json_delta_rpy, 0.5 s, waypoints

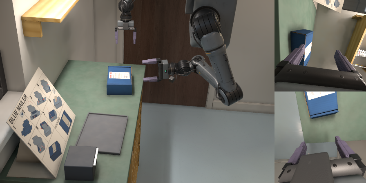R 442 -215 181, -2 17 -98, 99 11 -1, 94. L 305 52 134, 99 14 -9, 9 1 100, 94. Base. Camera 223 1694 993, 6 -86 -51, -100 -9 3

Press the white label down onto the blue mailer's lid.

{"done": true}
